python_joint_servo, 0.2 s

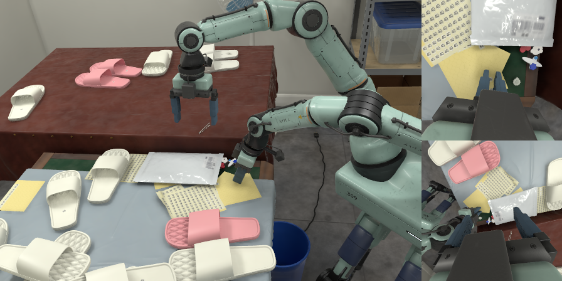R joints 16 8 -6 73 -9 80 -64, 346 -419 274, 8 6 -99, 64 -76 0, 94. L joints -59 73 7 65 -40 41 32, 232 -390 17, 20 -28 -94, -82 -58 0, 14. Torso joints 271. Camera 822 404 869, -43 -69 -58, -81 58 -8
right.servo_j([0.283, 0.146, -0.099, 1.272, -0.158, 1.402, -1.123])
right.gripper.move(0.094)
left.servo_j([-1.032, 1.274, 0.120, 1.141, -0.702, 0.718, 0.553])
left.gripper.move(0.014)
torso.move(0.271)

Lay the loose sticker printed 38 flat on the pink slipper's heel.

left.servo_j([-1.030, 1.283, 0.121, 1.130, -0.701, 0.719, 0.549])
